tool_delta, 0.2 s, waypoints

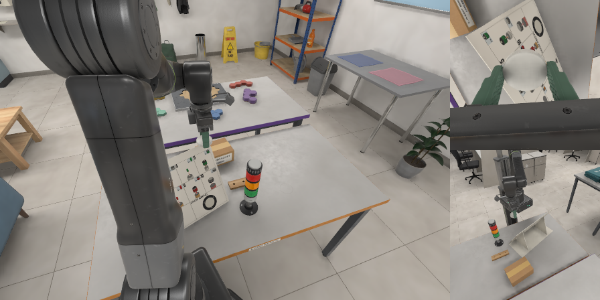R -72 463 555, 0 100 0, 24 0 -97, 54. Base. Head -31 43. Camera 835, 0 68 73, 100 0 0

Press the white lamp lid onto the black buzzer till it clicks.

R548523502500501500490 B500500500
